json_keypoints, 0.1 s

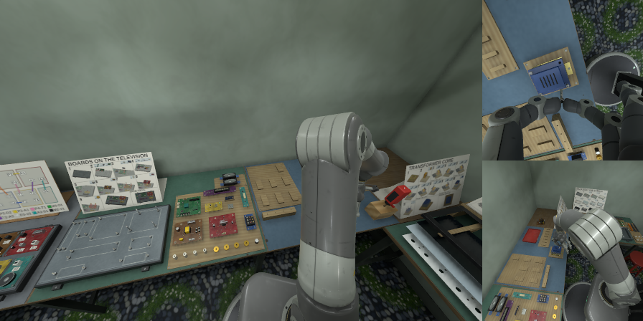R 516 -191 157, 0 0 -100, -100 0 0, 1, tips 0 -15 158, 30 100 174, 0 10 160, -30 100 173. Base. Camera 22 173 824, 72 14 -68, 20 -98 0
{"arm": {"points": [515.8, -191.1, 276.7, 526.3, -190.9, 156.6, 504.8, -190.9, 156.7], "thumb": [0.0, -14.6, 158.2], "index": [30.3, 100.4, 173.8], "middle": [0.0, 10.2, 160.2], "ring": [-30.3, 99.6, 173.5]}, "base": [0.0, 0.0, 0.000]}

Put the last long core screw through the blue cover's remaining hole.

{"arm": {"points": [520.3, -227.9, 283.4, 530.8, -229.8, 163.5, 510.7, -227.2, 163.4], "thumb": [0.0, -11.1, 156.2], "index": [30.3, 100.4, 173.6], "middle": [0.0, 4.7, 157.5], "ring": [-30.3, 100.3, 173.2]}}
